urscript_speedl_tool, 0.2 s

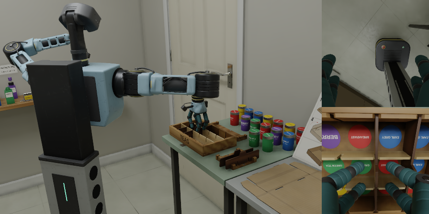R 143 586 1436, -3 100 3, -47 -4 88, 30, tips 19 -23 131, 19 23 131, -19 23 131, -19 -23 131. L -438 356 1630, 0 100 0, 93 0 -37, 112, tips 19 66 131, 19 -66 131, -19 -66 131, -19 66 131. Base. Camera 649, -2 31 95, 100 7 0

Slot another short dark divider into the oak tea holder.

speedl(in_tool([0.004, -0.050, -0.105, 0.00, 0.00, 0.00]), a=5) # right
rq_move(202) # right
set_thumb([0.000, 0.030, 0.000]) # right
set_index([0.000, -0.024, 0.000]) # right
set_middle([0.000, -0.024, 0.000]) # right
set_ring([0.000, 0.025, -0.003]) # right
speedl(in_tool([0.000, 0.000, 0.000, 0.00, 0.00, 0.00]), a=5) # left
rq_move(0) # left
set_thumb([0.000, 0.000, 0.000]) # left
set_index([0.000, 0.000, 0.000]) # left
set_middle([0.000, 0.000, 0.000]) # left
set_ring([0.000, 0.000, 0.000]) # left
set_base([0.000, 0.000, 0.00])
